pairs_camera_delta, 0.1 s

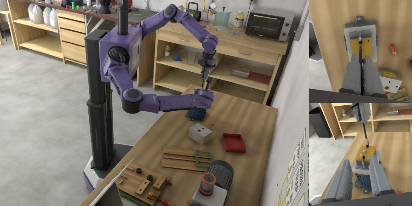R 257 -62 1384, 11 -23 97, 99 12 -9, 29. L 302 -162 1542, -6 84 54, 71 41 -57, 8. Base. Camera 934, 6 -85 -53

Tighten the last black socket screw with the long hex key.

R: position x=+0 y=+0 z=+0 | L: position x=+0 y=+0 z=+0 rotation rx=+2.0 ry=-29.8 rz=-18.7 grip=-8 | base forward=+0 left=+0 turn_left=+0.0
